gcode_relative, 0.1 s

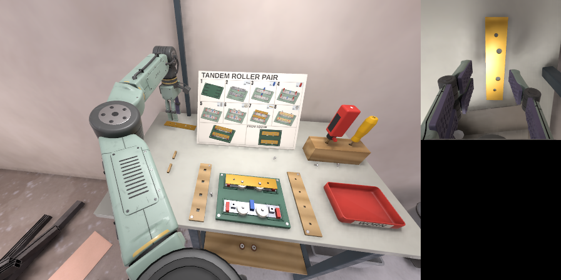R 887 -64 76, -2 0 -100, 84 -54 -1, 49. Base. Head -18 43. Camera 235 -26 487, 70 -23 -68, -31 -95 0

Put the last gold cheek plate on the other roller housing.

G91 G1 X0.6 Y-0.3 Z-13.1
